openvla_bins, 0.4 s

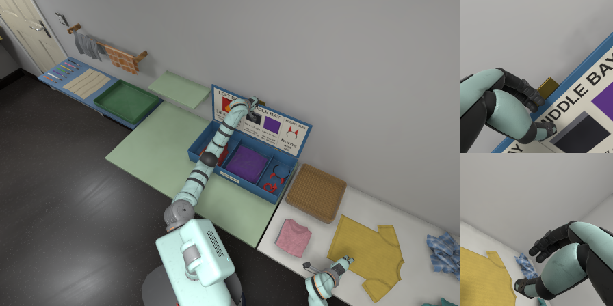R 445 440 1000, 43 28 86, 75 -64 -17, 35, tips 12 16 105, 18 63 106, 3 63 105. L 128 -236 1313, 18 25 95, -47 87 -14, 26, tips 13 -20 105, 18 -59 106, 4 -59 105. Base. Camera 1385, 1 -56 -83

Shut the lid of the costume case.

128 128 128 128 128 128 111 128 128 128 128 128 128 128 128 128 136 112 126 135 131 127 90 128 129 128 128 128 128 128 128 128 128 128 128
